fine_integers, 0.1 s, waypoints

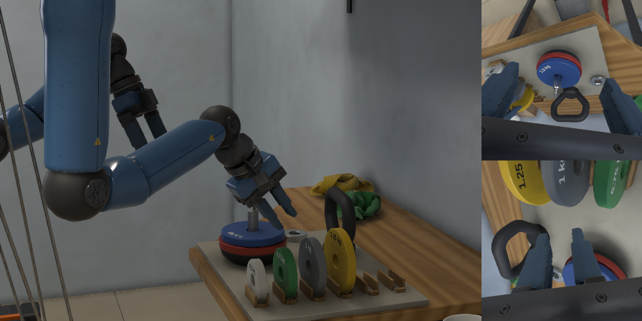R 473 -235 146, 55 -18 -82, -77 26 -58, 25. L 439 92 238, 17 -41 -90, 89 45 -3, 94. Base. Camera -609 -1187 580, 70 68 -22, 70 -72 -1
47319,-23463,14613,-15781,21828,-6911,2516,43851,9155,23757,14288,23429,-3749,9400,0,0,0

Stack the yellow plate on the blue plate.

48768,-26904,15383,-16063,24002,-4649,2516,43822,9148,23781,14290,23434,-3752,9400,-14,36,2
